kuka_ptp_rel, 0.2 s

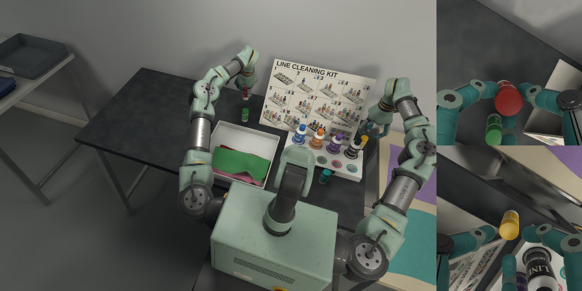R joints 101 26 -97 45 -119 111 -16, 672 -286 104, 8 0 -100, -100 2 -8, 36, tips 0 -27 146, 22 13 145, -22 13 145. L joints 107 23 -113 47 -102 83 -32, 737 267 122, 36 4 -93, 80 -52 29, 26, tips 0 19 146, 19 -11 146, -18 -11 146. Torso joints 242. Base. Camera -291 33 946, 61 22 -76, 35 -94 0

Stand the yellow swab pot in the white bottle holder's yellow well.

R: PTP_REL {A1 -1.05, A2 0.26, A3 0.35, A4 0.81, A5 -0.05, A6 -1.16, A7 1.16}
R: GRIP(43.7)
R: SET_thumb({thumb_x 0.0, thumb_y -3.0, thumb_z 1.1})
R: SET_index({index_x 3.8, index_y 2.3, index_z 2.0})
R: SET_middle({middle_x -3.3, middle_y 2.3, middle_z 1.2})
L: PTP_REL {A1 2.84, A2 3.72, A3 -0.14, A4 9.99, A5 -1.21, A6 0.06, A7 4.49}
L: GRIP(11.4)
